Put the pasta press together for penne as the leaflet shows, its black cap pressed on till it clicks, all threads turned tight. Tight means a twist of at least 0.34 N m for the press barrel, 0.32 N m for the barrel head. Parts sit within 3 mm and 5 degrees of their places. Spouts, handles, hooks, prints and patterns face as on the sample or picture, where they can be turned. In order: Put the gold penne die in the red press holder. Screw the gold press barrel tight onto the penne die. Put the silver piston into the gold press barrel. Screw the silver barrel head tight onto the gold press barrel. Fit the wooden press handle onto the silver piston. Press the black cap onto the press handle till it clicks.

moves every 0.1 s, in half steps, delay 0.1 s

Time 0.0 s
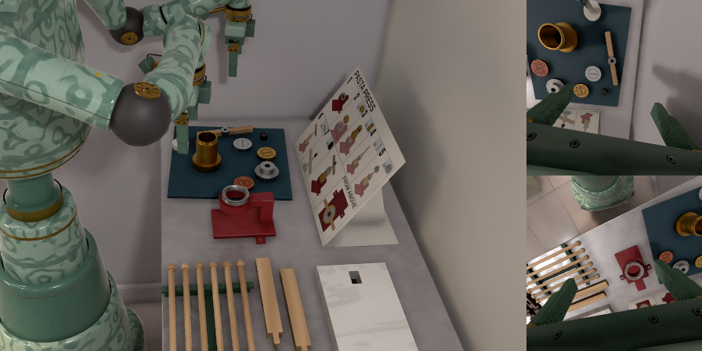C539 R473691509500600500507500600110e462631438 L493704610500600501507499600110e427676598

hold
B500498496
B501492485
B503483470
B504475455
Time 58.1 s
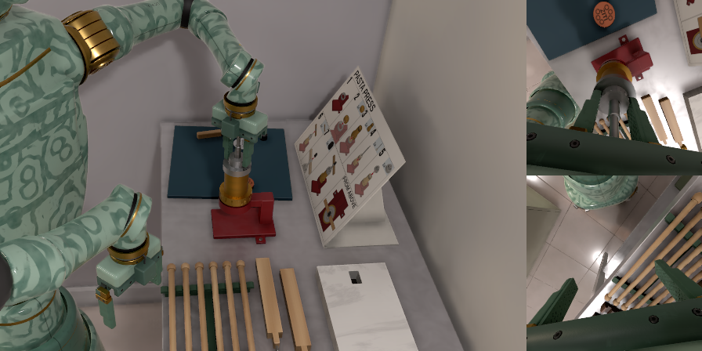C539 R456727429500600500554500584110e422648370 L499712518501600500579499438037e465654583

L498500499501612498500
L498500499501614498500
L498500499501614498500
L498500499501612498500
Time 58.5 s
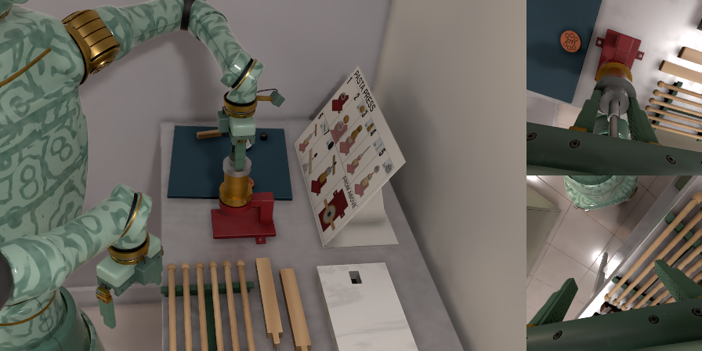C539 R456727429500600500554500584110e422648370 L499712518501600500509500400037e465655583

L498500499501612498500
L498500499501614498500
L498500499501614498500e501498498
L498500499501614498500
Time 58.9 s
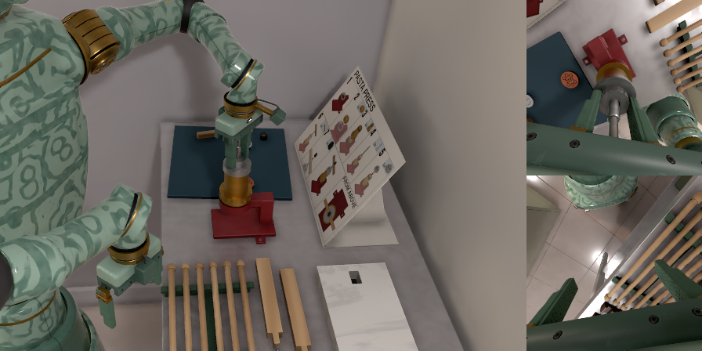C539 R456727429500600500554500584110e422648370 L499712518501600500434501425037e465657583

L498500499501610498500
L498500499501596498500
L498500499500576500500
L498500499500544500500
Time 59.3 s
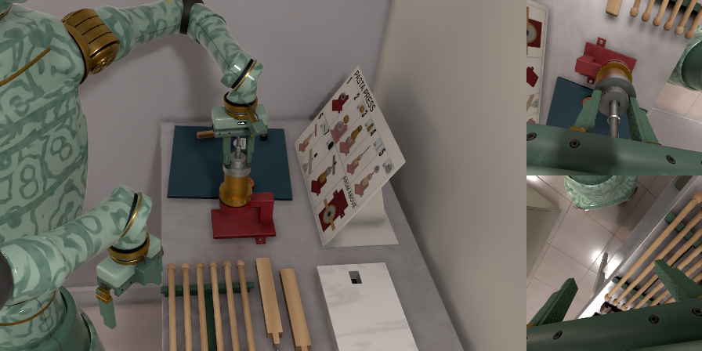C539 R456727429500600500554500584110e422648370 L499713518501600500401501483037e464658582

hold
hold
hold
L497500500500508500522
hold
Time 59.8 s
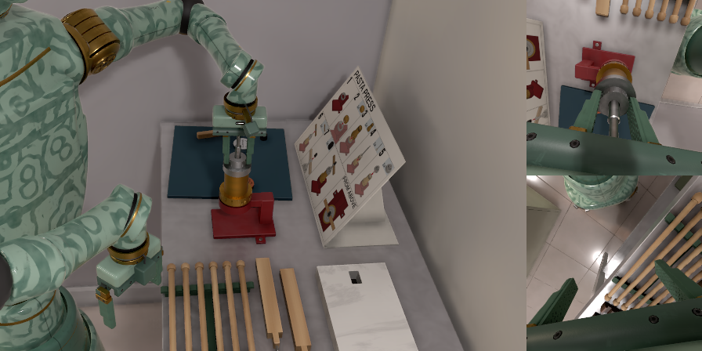C539 R456727429500600500554500584110e422648370 L499713518501600500400501495037e465658582

hold
hold
L500492507500494500500
L497478520500478500500
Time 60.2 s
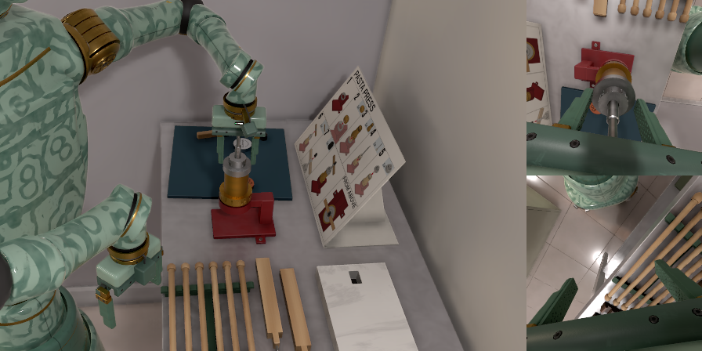C539 R456727429500600500554500584110e422648370 L498713518501600500400501498059e464658582

L494478548501462498500
L490496585501448498500
L485518611500438500500
L484532623500434500500
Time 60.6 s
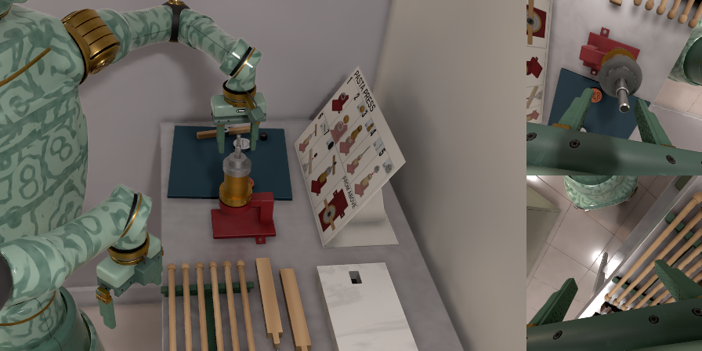C539 R456727429500600500554500584110e422648370 L498710527502600500403502474059e455667586

L486542621502434501500
L487548619502434501500
L487552619503434500500
L485554618503436500500
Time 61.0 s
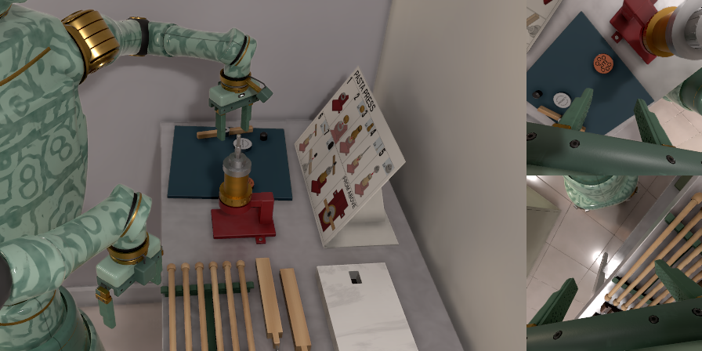C539 R456727429500600500554500584110e422648370 L495718552501600499426500433059e433679587

L484556617503434500486
L485558615503434500500e459542475
L488560615503434500500e474544471
L487562612502436501500e489540472
